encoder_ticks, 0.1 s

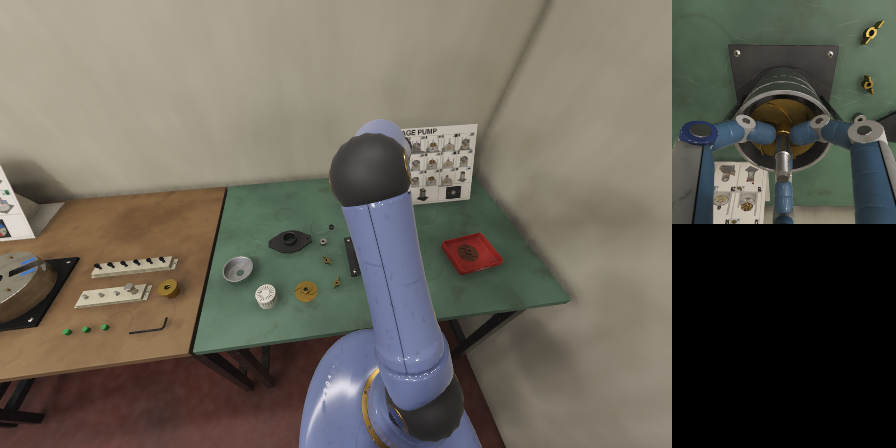R joints -25 33 -46 101 28 58 -91, 513 -75 1030, 0 0 -100, 50 86 0, 16, tips 0 -17 131, 14 7 131, -14 7 131. Torso joints 595. Base. Head -9 49. Camera 18 140 1617, 65 -10 -75, -15 -99 0
1760,2419,1519,3200,2362,2708,1008,16,0,-17,131,14,7,131,-14,7,131,595,0,0,2048,1951,2603

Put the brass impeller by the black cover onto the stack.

1764,2421,1524,3208,2368,2693,1002,2,0,-4,122,-2,-2,118,1,-3,117,595,0,0,2048,1951,2603
